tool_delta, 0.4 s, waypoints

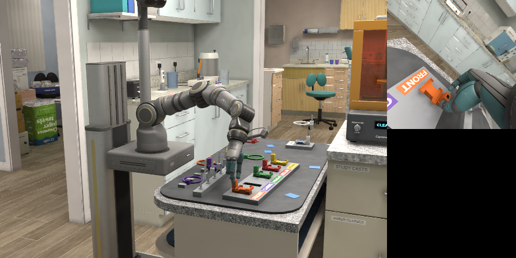R 126 412 1290, 5 100 -2, -49 0 -87, 16, tips 13 19 104, 13 59 106, 6 36 61. Base. Camera 481, 0 19 98, 100 1 0

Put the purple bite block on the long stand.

R410398414500497511501t500499500i500500500m500500500 B500500500
